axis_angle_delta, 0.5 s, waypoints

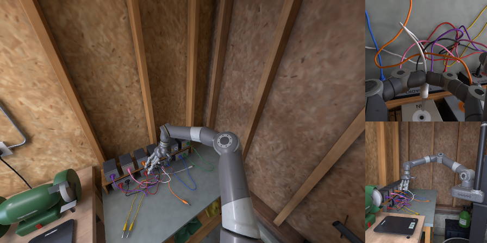R 641 239 143, -15 23 -96, -44 86 27, 0, tips 0 -13 158, 30 94 177, 0 8 160, -30 94 177. Base. Camera 30 147 846, 86 -9 -49, -11 -99 0

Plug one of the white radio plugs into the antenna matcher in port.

position: 1.4 0.6 -0.1; rotation: -0.72 0.07 0.69 0.7; thumb: 0.0 0.5 -0.3; index: 0.0 0.0 0.0; middle: 0.0 -0.8 -0.5; ring: 0.0 -0.1 0.0
base: 0.0 0.0 0.0
